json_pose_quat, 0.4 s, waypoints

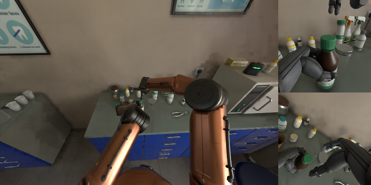R 608 -64 231, 4 11 -99, 95 -30 0, 77, tips 12 -5 105, 20 85 106, 5 83 106, -8 34 55. L 615 -49 99, 5 -78 -63, -100 0 -8, 48, tips 13 -7 104, 18 -66 105, 3 -69 105, -10 -67 102. Camera 67 -4 721, 76 -4 -64, -6 -100 0
{"right": {"position": [0.608, -0.064, 0.231], "rotation": [0.036, -0.804, -0.591, -0.048], "gripper": 0.077, "thumb": [0.012, -0.005, 0.105], "index": [0.020, 0.085, 0.106], "middle": [0.005, 0.083, 0.106], "ring": [-0.008, 0.034, 0.055]}, "left": {"position": [0.615, -0.049, 0.099], "rotation": [0.277, 0.626, -0.649, 0.330], "gripper": 0.048, "thumb": [0.013, -0.007, 0.104], "index": [0.018, -0.066, 0.105], "middle": [0.003, -0.069, 0.105], "ring": [-0.010, -0.067, 0.102]}}

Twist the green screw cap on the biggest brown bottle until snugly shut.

{"right": {"position": [0.586, -0.138, 0.252], "rotation": [0.117, -0.795, -0.573, -0.162], "gripper": 0.081, "thumb": [0.012, -0.010, 0.103], "index": [0.020, 0.090, 0.105], "middle": [0.005, 0.089, 0.105]}, "left": {"position": [0.659, -0.055, 0.112], "rotation": [0.257, 0.662, -0.613, 0.347], "gripper": 0.033, "thumb": [0.015, -0.049, 0.092], "index": [0.017, -0.042, 0.099], "middle": [0.004, -0.055, 0.101], "ring": [-0.009, -0.059, 0.101]}}
